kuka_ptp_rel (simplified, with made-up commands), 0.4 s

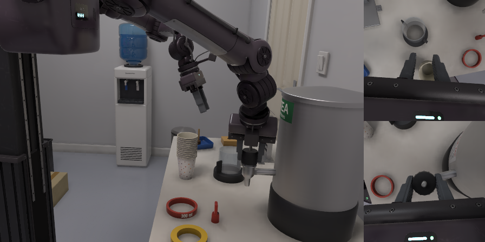R joints 83 21 -113 62 -44 22 -126, 600 -59 180, 4 42 -90, 100 -9 0, 40. L joints 57 55 -71 121 -73 -39 -46, 459 169 249, 41 -7 -91, -16 -99 0, 30. Torso joints 901. Base. Camera 528 -835 475, -14 96 -26, 99 15 3

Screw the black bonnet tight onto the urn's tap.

R: PTP_REL {A1 -6.19, A2 6.30, A3 10.80, A4 14.63, A5 -0.82, A6 -30.78, A7 38.44}
R: GRIP(30.1)
L: PTP_REL {A1 -0.03, A2 0.07, A3 0.01, A4 -0.06, A5 0.12, A6 0.07, A7 -0.16}
